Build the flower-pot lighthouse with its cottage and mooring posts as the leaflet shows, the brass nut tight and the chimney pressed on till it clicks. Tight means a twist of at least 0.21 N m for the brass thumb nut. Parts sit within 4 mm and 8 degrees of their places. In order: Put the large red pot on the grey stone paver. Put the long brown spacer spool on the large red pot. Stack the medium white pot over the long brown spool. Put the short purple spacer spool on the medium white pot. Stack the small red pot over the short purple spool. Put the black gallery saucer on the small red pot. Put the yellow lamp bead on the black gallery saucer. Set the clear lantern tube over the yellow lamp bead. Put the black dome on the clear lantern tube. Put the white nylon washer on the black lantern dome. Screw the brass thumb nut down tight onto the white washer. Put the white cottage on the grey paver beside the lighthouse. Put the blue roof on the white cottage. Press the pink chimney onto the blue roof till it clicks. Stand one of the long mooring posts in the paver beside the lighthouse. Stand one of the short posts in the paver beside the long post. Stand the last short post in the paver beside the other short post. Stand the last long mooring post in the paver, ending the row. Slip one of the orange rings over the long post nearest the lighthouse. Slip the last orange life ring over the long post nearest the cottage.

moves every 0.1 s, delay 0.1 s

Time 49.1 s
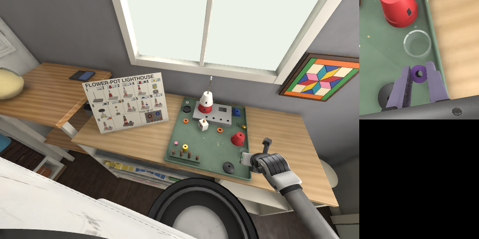C550 R577650322511587548598500478021e581586205

R482466540501501500500
R483466540
R483466540
R482467539
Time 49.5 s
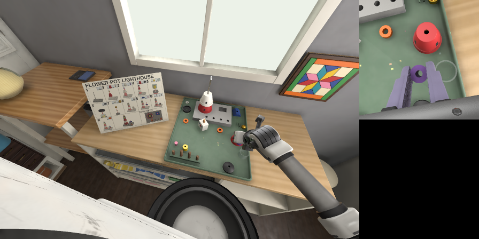C550 R569635339511587548597500477021e590582224

R482468540
R482468541
R481469542
R481470542
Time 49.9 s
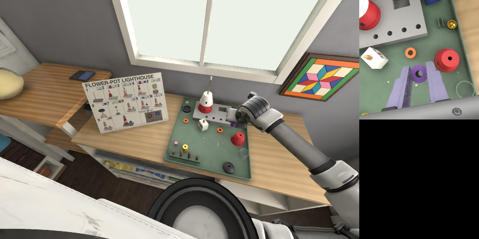C550 R561621356511587548597500477021e595575247

R481471542
R481472542
R480472543
R480473543
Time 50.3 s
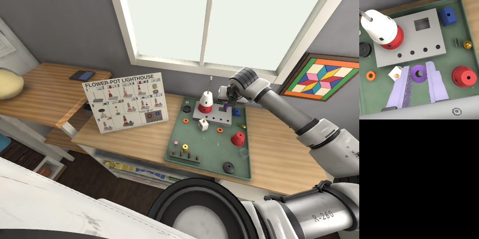C550 R553609374511587548597500477021e593567269

R480474543
R481475543501500500500
R481475542
R482477539
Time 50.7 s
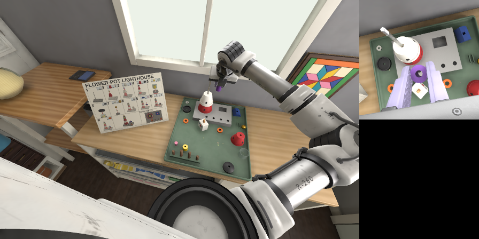C550 R544598392511587548597500477021e585560289

R486483530
R491488520
R496494510
hold
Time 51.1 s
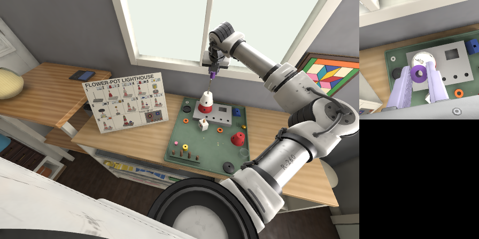C550 R538590406511587548597500477021e577555301

R500500500501500500500
hold
R501501501
R503503508
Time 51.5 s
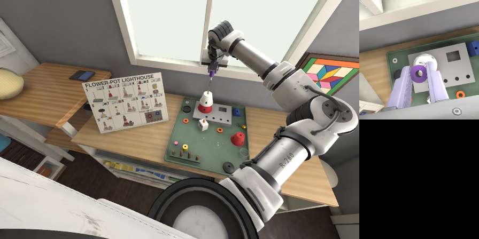C550 R538590406511587549597500477021e577555302

R504506514499500500500
R503507513
R502507509
R501506504
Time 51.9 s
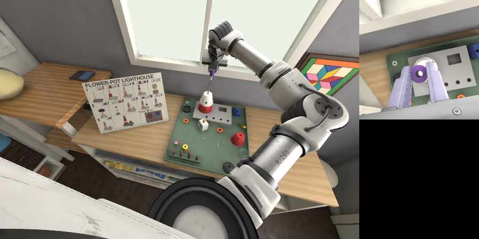C550 R539592411511587548597500477021e575556304

R500507501
R500510500
R500513500
R500516500500500501500
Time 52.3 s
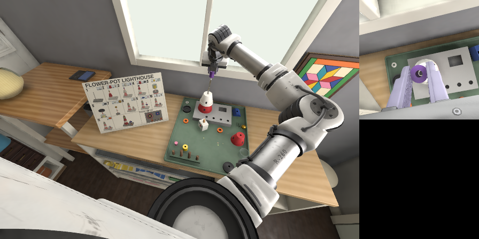C550 R539595412511587548597500477021e575558305

R500519500
R501522500
R501524500
R500531500
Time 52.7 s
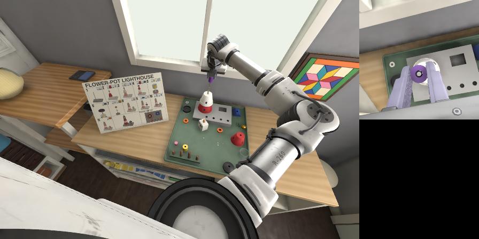C550 R539603412510587548597501477021e576562305

R501536500
R501536500
R501530500
R501521500
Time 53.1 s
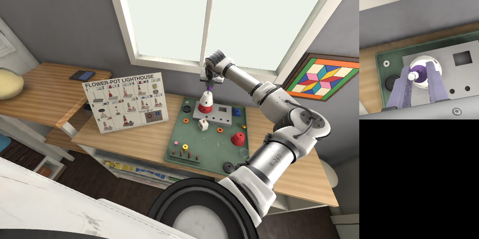C550 R539617412510587548597501477021e577569304

R501513500
R501506500
hold
hold
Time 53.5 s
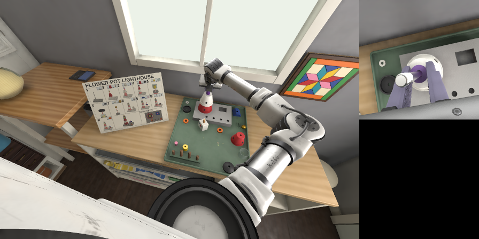C550 R539624412510587548597501477021e577572304

R501500500500500499512
hold
R501500500500500500500
hold
R499499499
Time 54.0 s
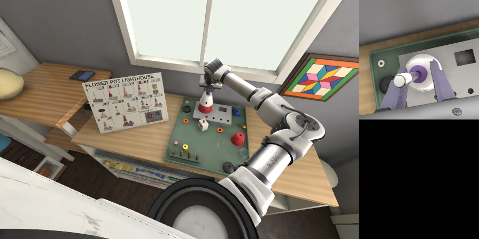C550 R539624412511587548597501477033e577572304

R497494491
R497490481
R504494470500499500500
R514502463500498500539
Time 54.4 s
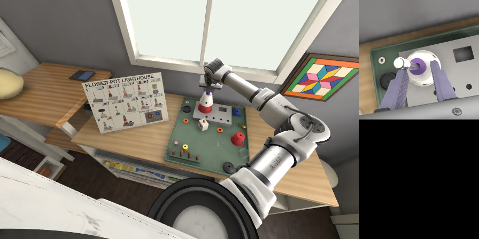C550 R539621408511587548597501477033e579571302

R525511461499497500500
R531518461499496500500
R534521461500496500500
R534521461500496499500
